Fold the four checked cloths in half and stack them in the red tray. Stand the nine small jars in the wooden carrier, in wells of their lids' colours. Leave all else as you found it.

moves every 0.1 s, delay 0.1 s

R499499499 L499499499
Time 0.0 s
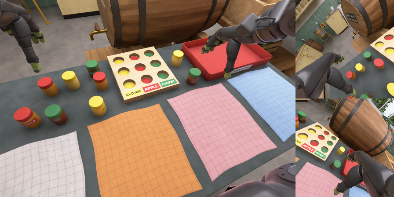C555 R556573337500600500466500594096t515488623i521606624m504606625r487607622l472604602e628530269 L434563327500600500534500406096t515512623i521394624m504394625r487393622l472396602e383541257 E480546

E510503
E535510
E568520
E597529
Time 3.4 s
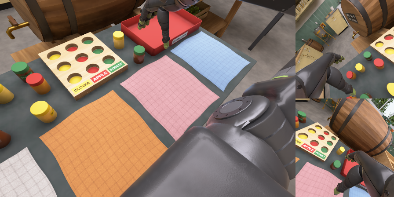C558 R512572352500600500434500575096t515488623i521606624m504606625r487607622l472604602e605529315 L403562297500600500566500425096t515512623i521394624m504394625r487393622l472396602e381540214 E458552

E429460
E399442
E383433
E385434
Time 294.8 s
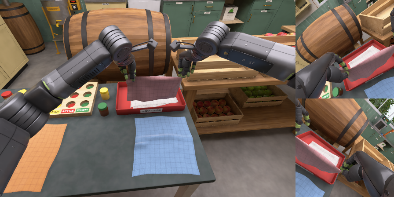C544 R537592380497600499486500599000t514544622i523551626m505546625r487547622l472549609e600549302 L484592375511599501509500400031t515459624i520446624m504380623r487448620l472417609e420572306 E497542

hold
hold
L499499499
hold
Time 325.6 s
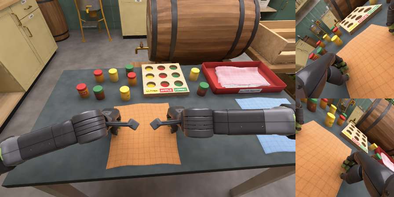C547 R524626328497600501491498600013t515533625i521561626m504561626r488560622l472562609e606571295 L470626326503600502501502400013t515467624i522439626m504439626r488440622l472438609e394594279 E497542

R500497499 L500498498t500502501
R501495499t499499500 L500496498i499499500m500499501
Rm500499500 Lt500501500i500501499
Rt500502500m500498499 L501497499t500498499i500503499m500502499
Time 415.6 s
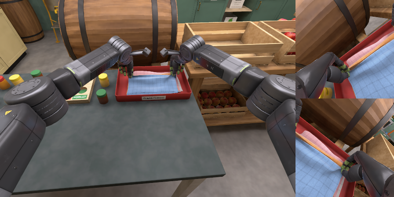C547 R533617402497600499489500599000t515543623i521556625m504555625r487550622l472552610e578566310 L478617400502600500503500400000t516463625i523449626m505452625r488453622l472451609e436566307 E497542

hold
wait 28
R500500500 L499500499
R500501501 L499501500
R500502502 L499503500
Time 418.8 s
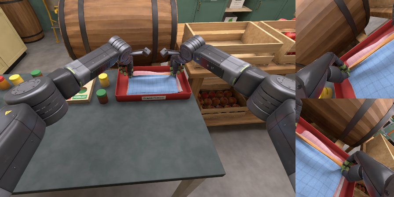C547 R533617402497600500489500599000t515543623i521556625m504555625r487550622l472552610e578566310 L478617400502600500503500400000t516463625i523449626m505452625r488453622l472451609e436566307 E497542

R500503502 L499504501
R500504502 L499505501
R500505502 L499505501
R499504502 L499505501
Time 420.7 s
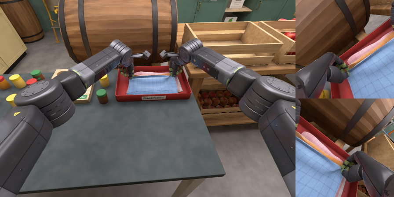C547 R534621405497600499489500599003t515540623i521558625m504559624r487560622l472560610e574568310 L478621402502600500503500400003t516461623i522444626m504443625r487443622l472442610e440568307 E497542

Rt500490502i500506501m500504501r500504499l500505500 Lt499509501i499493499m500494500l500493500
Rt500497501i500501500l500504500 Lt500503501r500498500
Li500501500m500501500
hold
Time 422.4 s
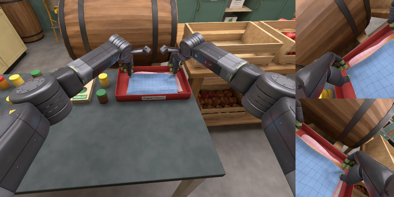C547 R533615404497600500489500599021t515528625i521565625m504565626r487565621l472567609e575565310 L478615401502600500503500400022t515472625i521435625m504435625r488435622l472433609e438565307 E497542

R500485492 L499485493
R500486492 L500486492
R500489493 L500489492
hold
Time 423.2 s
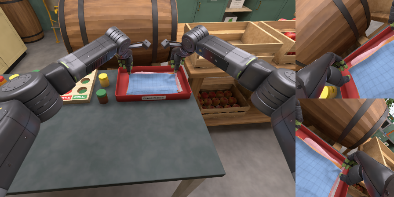C547 R534608402497600500489500599021t515528625i521565625m504565626r487565621l472567609e579562310 L478608398502600500503500400022t515472625i521435625m504435625r488435622l472433609e433563307 E497542

L500498498
hold
L500498499
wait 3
R499500499t500507500i500495500m500494500r500495500l500494500 L500500499t500493499i500504500m500504500r500505500l500506500
R499502499 L501502499500500499500
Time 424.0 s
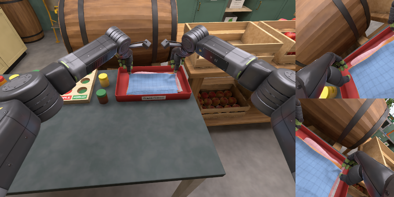C547 R534608402497600499489500599021t515528625i521565625m504565626r487565621l472567609e579562310 L478608398502600500503500400022t515472625i521435625m504435625r488435622l472433609e434563307 E497542

R498504500500500501500t500506500i500495500m500494500r500495500l500494500 L501504500t500494500i500505500m500504501r500505500l500506500
R498505501t500505500i500495500m500495500r500495500l500496500 L501505501501501499500t500496500i500505500m500504500r500505500l500504500
R498506501500501501500t500505498i500498499m500498499r500496500 L502506502501501499500t500497500i500505500m500505500
R499506500500501501500t501514495i500493498m500496498 L502506502t500497499i500502500m500501500e507500500
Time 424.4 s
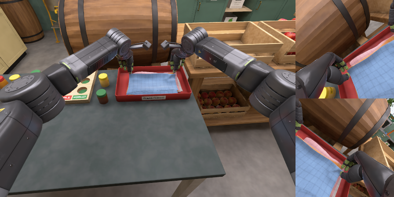C547 R533610402496600499489500599007t515536625i521559625m504558626r487559622l472560609e578563310 L479610399503600500502500400009t515465624i521441625m504440625r487441622l472440610e434564307 E497542

R499506500t499500500i500499500m500499500 L502506501500500499500t501487496i500506498m500503499
R499506501500500501500t500497502 L500505501500500499500t500498499i500502499m500501499
R499507501 L500507501t501492497i500505498m500503499
R499507501 L500507502t501493497i499505498m500503499
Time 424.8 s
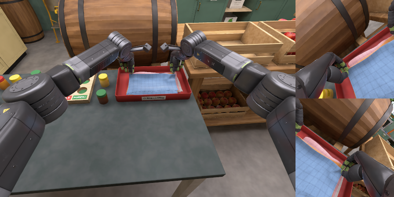C547 R533613403495600499490500599001t515540624i521556625m504555625r487557621l472559609e577565310 L479613400505600500502500400000t515457622i521446624m504444624r488443622l472441610e436564307 E497542

R499506501t500499500 L500506502t502487495i499508497m500504499
R499506501 L499506502t501495499i500504499m500501500
R500505502 L499506502t501498499i500503499m500499500r500505500l501506500
R500505503 L499506502t500508503i500498501m500497502r500501500l501501500
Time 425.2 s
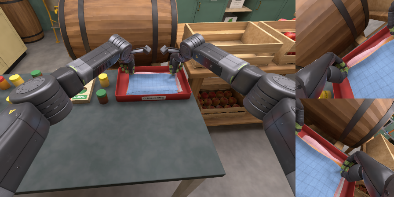C547 R533617404495600499489500599003t515538625i521556625m504556626r487557621l472559609e575566310 L479617402505600500502500400000t515455622i521446625m504446624r487443622l472441610e440566307 E497542

R499504504 L499504503r500499500
R499504504 L499504504m500499501
R499505504 L500504504
R500505503 L500505503
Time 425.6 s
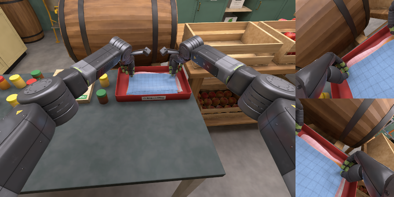C547 R533619406495600499489500599003t515537625i521556625m504556626r487557621l472559609e573567311 L479619403505600500502500400003t515462624i521444625m504444625r487444622l473442610e443566307 E497542

R499505502 L500505501
R499504501 L499504500
R500503500 L499503499
R500501499 L499502499
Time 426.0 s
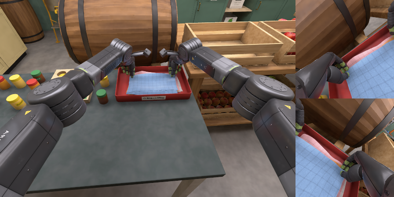C547 R533622408495600499489500599003t515537625i521556625m504556626r487557621l472559609e569568311 L480621405505600500502500400003t515463624i521444625m504444625r487443622l473442610e448567307 E497542

hold
hold
Li501500500
Lt501499500
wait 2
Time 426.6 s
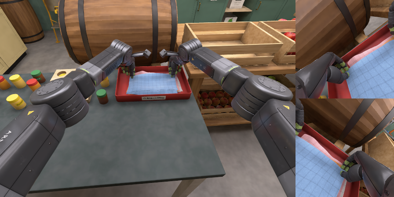C547 R533622408495600499489500599003t515538625i521556625m504556626r487557621l472559609e569568311 L480622405505600500502500400003t515462624i522444625m504444625r487443622l473442610e449567307 E497542

hold
L499499497
Li499500500
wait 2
Rt499500499 Lt499500500
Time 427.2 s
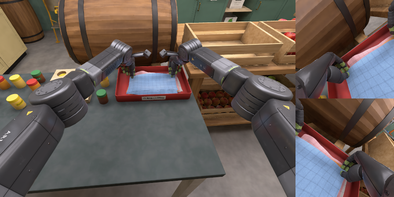C547 R533622408495600499489500599003t515538624i521556625m504556626r487557621l472559609e569568311 L480622405505600500502500400003t515462624i521444625m504444625r487443622l473442610e448567307 E497542

hold
L499498498
R499496498 L499496498
R499493498t500499500m500499499r500498500l501498500 L499492497
R500489498t501504499i500498499m500498499r500494500l501494500 L499489497
R500487498t501509498i500495499m500497499 L499487497
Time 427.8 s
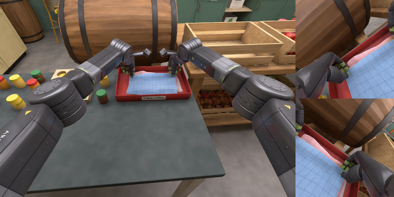C547 R532621407495600499489500599003t514537624i521556625m504555625r487556622l472558609e570568311 L479620405505600500502500400003t515462624i521444625m504444625r487443622l473442610e447567307 E497542

R500484498t502513496i499493498m500496499 L500484497
R500483496l500498500 L500483495
R500482494t501508497r500498500l500498500 L499483493
R499484491t501505499i500496499 L499484491
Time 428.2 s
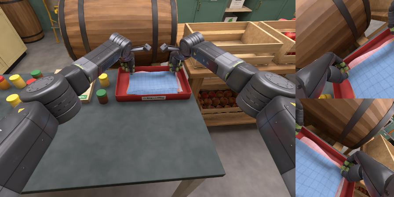C547 R533614406495600499489500599000t515541623i520555625m504553625r487550622l473552610e572565311 L479614404505600500502500400003t515462624i521444625m504444625r487443622l473442610e443564308 E497542

R499485489t500503499i500497499m501499499 L499485489
R500487489t500501500i500498500m500499500 L500487488
R500489490l500499500 L500489489
R500492491t501500500i500498499m500499500 L500491491
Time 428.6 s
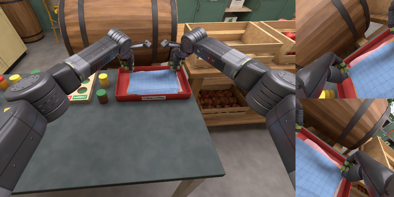C547 R533610403495600499490500599000t515540624i521555626m504553625r487549622l473551609e577563310 L480610400505600500502500400003t515462624i521444625m504444625r487443622l473442610e437563308 E497542

R500493493t500501500i500499499r500499500 L499493494
Rt500500501 L499496496
R499497497i500499500
hold
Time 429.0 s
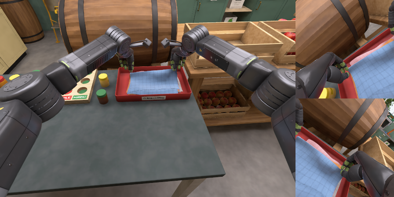C547 R533608401495600499489500599000t515539625i521554625m504553625r487548622l473550609e579562310 L480608399505600500502500400003t515462624i521444625m504444625r487443622l473442610e434563307 E497542

Rm500499500r500499500l500499500
Rt500501499i500498500
hold
Rm500499500
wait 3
L499499500t500501500i500499500m500499500l500499500
L500501502500500499500t500507500i500494500m500493500r500494500l500494500
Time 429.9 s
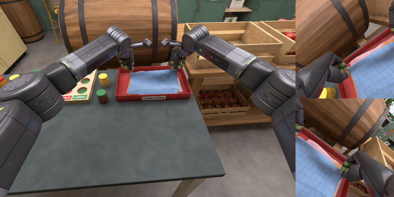C547 R533608401495600499489500599000t515539624i521553626m504552625r487547622l472549609e579562310 L480608399505600500502500400003t515462624i521444625m504444625r487443622l473442610e434563307 E497542

L500503505t500510500i500490500m500490500r500492500l500491500
L501505507500500499500r500492500l500491500
L501505508r500495500
L501506508501500499500
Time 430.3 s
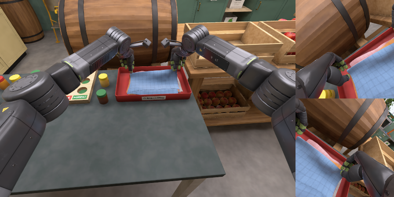C547 R533608401495600499489500599000t515539624i521553626m504552625r487547622l472549609e579562310 L480609401506600500502500400020t515470624i521436625m504435625r487436622l473434610e438563308 E497542

L500507506
L500508504
L500509502
L500510501
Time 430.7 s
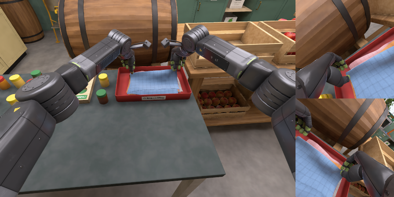C547 R533608401495600499489500599000t515539624i521553626m504552625r487547622l472549609e579562310 L480613404507600500502500400023t515472624i521434625m504434625r487434622l473432610e444564308 E497542

L500509500
L499507499
L499505498
L499503498
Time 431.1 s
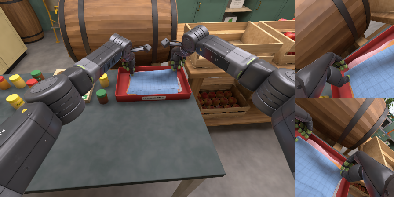C547 R533608401495600499489500599000t515539624i521553626m504552625r487547622l472549609e579562310 L480617405507600500502500400023t515472624i521434625m504434625r487434622l473432610e446565307 E497542

L499501498
hold
hold
hold
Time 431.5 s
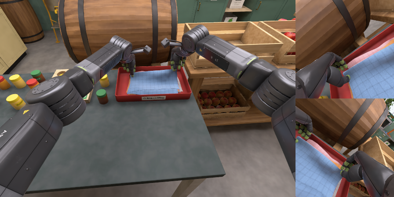C547 R533608401495600499489500599000t515539624i521553626m504552625r487547622l472549609e579562310 L480618405507600500502500400023t515472624i521434625m504434625r487434622l473432610e447566307 E497542

L499499498t500494500i500505500m500505500r500506500l500505500
L499500498
Li500505500m500505500r500506500l500506500
Lt500495500i500505500m500505500r500506500l500506500
Lt500496500i500505500m500505500r500506500l500506500
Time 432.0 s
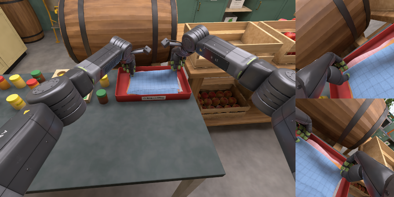C547 R533608401495600499489500599000t515539624i521553626m504552625r487547622l472549609e579562310 L480618405507600500502500400011t515466625i521440625m504440625r487441622l473438610e447566307 E497542

Lt500495500i500505500m500505500r500506500l500506500
Lt500495500i500505500m500505500r500506500l500506500
Lt500495500i500505500m500505500r500506500l500506500
Lt500495500i500506500m500506500r500506499l500506499
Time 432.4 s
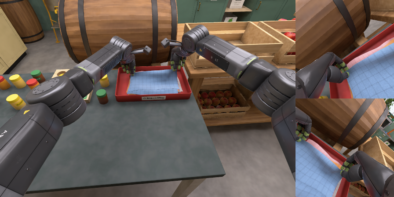C547 R533608401495600499489500599000t515539624i521553626m504552625r487547622l472549609e579562310 L480618405507600500502500400000t515461625i521445626m504446626r487448622l472445610e447566307 E497542

Lt500493500i500507499m500506500l500505499
Lt500492499i500507498m500506499
Lt501489496i500508497m501504498r500501500
Lt503474491i498515494m501509496
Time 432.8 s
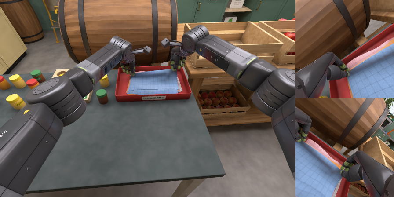C547 R533608401495600499489500599000t515539624i521553626m504552625r487547622l472549609e579562310 L480618405507600500502500400000t514462627i521448626m503450627r487452621l472451609e447566307 E497542

Lt504462483i497520491m502512494
Lt505458481i498521490m501512494
L499499497
hold
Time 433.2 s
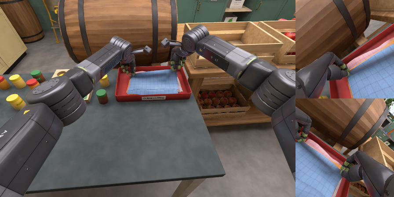C547 R533608401495600499489500599000t515539624i521553626m504552625r487547622l472549609e579562310 L481618405507600500502500400000t515460626i522448626m509450627r487453621l472451609e447566307 E497542

hold
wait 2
R500498498 L500497497
R500497497 L499495495
R500496495 L499492494
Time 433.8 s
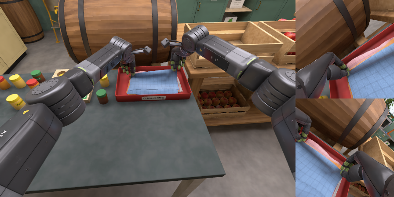C547 R533608401495600499489500599000t515539624i521553626m504552625r487547622l472549609e580562310 L481618405507600500502500400000t515460626i522448626m508450627r487453621l472451609e446566307 E497542

R500495494 L498491492
R500494492 L499489491e486494500
R500494491 L498487490
R500493491 L498486489
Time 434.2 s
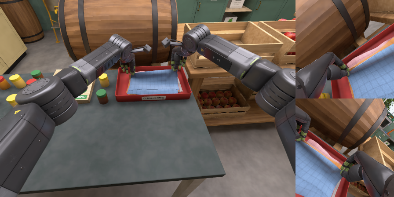C547 R533606399495600499490500599000t515539624i521553626m504552625r487547622l472549609e582562309 L480615403506600501502500400000t515460626i522448626m508450627r487453621l472451609e440566307 E497542

R501493492 L499487488
R500492492 L498487488
R499492492 L499486489
R499492491 L498487489
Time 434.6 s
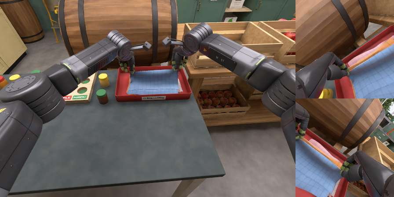C547 R533604396495600499489500599000t515539624i521553626m504552625r487547622l472549609e585561308 L480610399506600501502501400000t515460626i522448626m508450627r487453621l472451609e434564307 E497542

R499493491 L499487488
R499493492 L499488487
R499493492 L499488488
R499492492 L499488488
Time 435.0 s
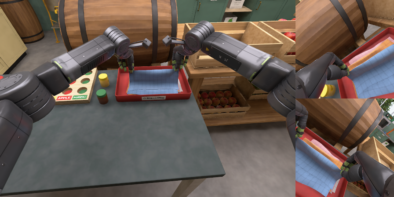C547 R533602393495600499489500599000t515539624i521553626m504552625r487547622l472549609e587560307 L480606395506600501502501400000t515460626i522448626m508450627r487453621l472451609e428562307 E497542

R499492491 L498488488
R499492492 L499488487
R499493492 L499488487
R500493492 L500488487
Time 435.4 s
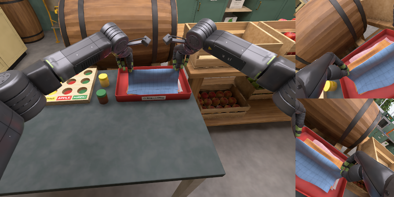C547 R533599391495600499489500599000t515539624i521553626m504552625r487547622l472549609e589559306 L480601390506600501502501400000t515460626i522448626m508450627r487453621l472451609e424561306 E497542

R500493491 L500488488
R500493492 L500489489
R499494493 L500491489
R499495495 L499493491
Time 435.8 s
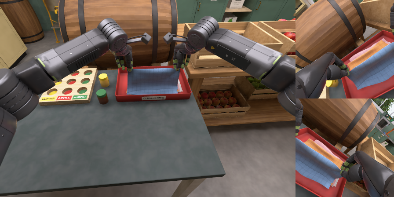C547 R533597387495600499490500599000t515539624i521553626m504552625r487547622l472549609e592557305 L480597385507600501502501400000t515459626i522448626m508450627r487453621l472451609e420559305 E497542

R500495495 L499494493
R500496496 L499494494
R500497497 L500495495
hold
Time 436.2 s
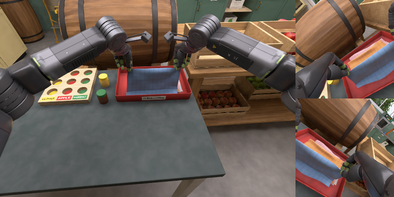C547 R533595386495600499490500599000t515539624i521553626m504552625r487547622l472549609e592557305 L480595383507600500502500400000t515459626i522448626m508450627r487453621l472451609e419559304 E497542

hold
hold
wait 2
L500499499500499500500
hold
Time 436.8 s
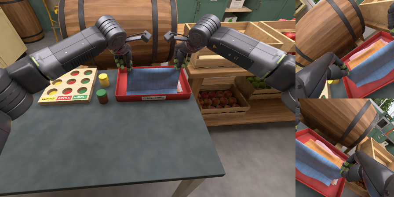C547 R533595386495600499489500599000t515539624i521553626m504552625r487547622l472549609e593557305 L480594382507600500502500400000t515459626i522448626m508450627r487453621l472451609e418558304 E497542

hold
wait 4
R500497497 L499498498
R500496496 L499497497
R500494494 L499495495
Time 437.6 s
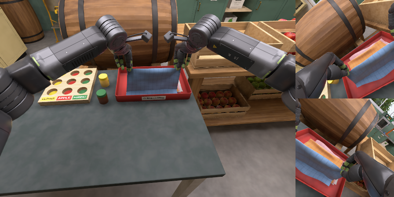C547 R533595386495600499489500599000t515539624i521553626m504552625r487547622l472549609e593557305 L480594382506600500503500400000t515459626i522448626m508450627r487453621l472451609e419558304 E497542

R499494493 L500495494
R499495492 L500496493
R500497491 L499497492
R500498490 L499498492
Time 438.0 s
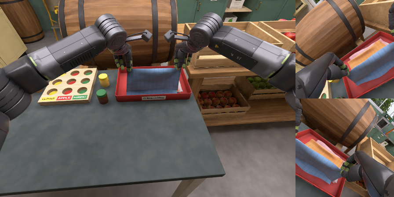C547 R533593383495600499489500599000t515539624i521553626m504552625r487547622l472549609e594556304 L480593380507600500503500400000t515459626i522448626m508450627r487453621l472451609e418558304 E497542

R500499490 L499499492e496498499
R500500491 L500501493e497498499
R500502492 L500502494
R500504494 L500504495
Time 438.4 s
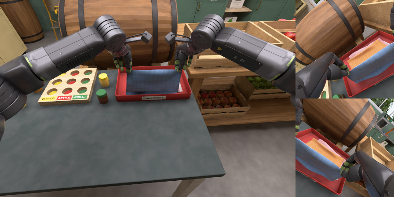C547 R533594380495600499489500599000t515539624i521553626m504552625r487547622l472549609e596556303 L480593378506600501503500400000t515459626i522448626m508450627r487453621l472451609e416557304 E497542

R499506496 L499506497
R499506498 L499505499
R499505499 L499504500
R500503499 L500502499
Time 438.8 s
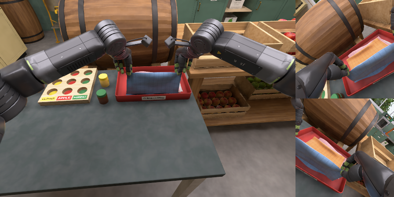C547 R533596379495600499490500599000t515539624i521553626m504552625r487547622l472549609e597558302 L480596377507600500503500400000t515459626i522448626m508450627r487453621l472451609e415559303 E497542

R500502499 L500501499
L500500499
hold
hold
hold
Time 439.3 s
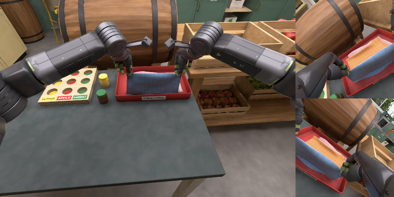C547 R533597379495600499489500599000t515539624i521553626m504552625r487547622l472549609e597558302 L480597377506600500503500400000t515459626i522448626m508450627r487453621l472451609e415559303 E497542

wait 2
R499500501 L499500501
R499502503 L499502504
R499505506 L499504507
R500506508 L499506509
R500507509 L499507509
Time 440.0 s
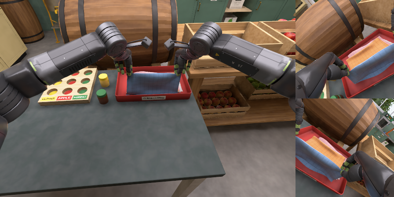C547 R533599380495600499489500599000t515539624i521553626m504552625r487547622l472549609e596559303 L480598379507600500503500400000t515459626i522448626m508450627r487453621l472451609e416560304 E497542

R499507508 L499507509
R499507508 L499507509
R499507508 L499507509
R500508508501500500500 L500508508
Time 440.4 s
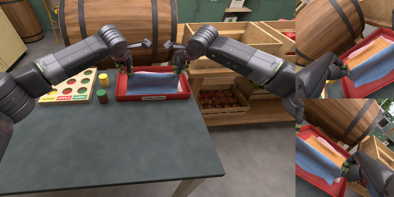C547 R533602384495600499489501599000t515539624i521553626m504552625r487547622l472549609e594560304 L480601383506600500503500400000t515459626i522448626m508450627r487453621l472451609e419561304 E497542

R499508507 L499509508
R499508507 L499509508
R499508508 L499508509
R500508508 L500508509
